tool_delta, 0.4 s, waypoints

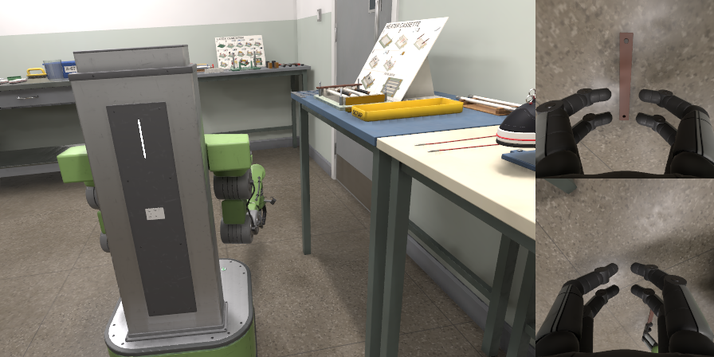R -89 820 1598, 0 100 0, -28 0 -96, 17, tips 18 -16 146, 18 16 146, -18 17 146, -18 -17 147. L -464 992 1565, 0 100 0, -36 0 -93, 33, tips 18 25 131, 18 -25 131, -18 -25 131, -18 24 130. Base. Camera 1055, -2 35 94, 100 6 0

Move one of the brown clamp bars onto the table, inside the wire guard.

R500500501500500500501t500500500i500501500m500500500r500500500 L507499563500500500501t500500500i500500500m500500500r500500500 B500500500
